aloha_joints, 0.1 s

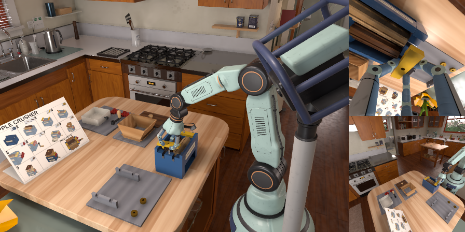R joints 26 2 119 8 39 -106, 403 -178 1105, 25 -7 -96, 26 97 0, 34, tips 0 -29 151, 20 12 147, -21 10 147. Torso joints 307. Base. Camera 194 823 1845, 15 -85 -50, -99 -17 -1
[0.450, 0.043, 2.072, 0.141, 0.683, -1.848, 0.24, 0.000, -0.029, 0.151, 0.020, 0.012, 0.147, -0.021, 0.010, 0.147, 0.307, 0.000, 0.000, 0.000]

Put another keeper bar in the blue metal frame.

[0.474, 0.029, 2.147, 0.243, 0.570, -1.953, 0.13, 0.000, -0.025, 0.149, 0.018, 0.008, 0.146, -0.020, 0.008, 0.146, 0.307, 0.000, 0.000, 0.000]
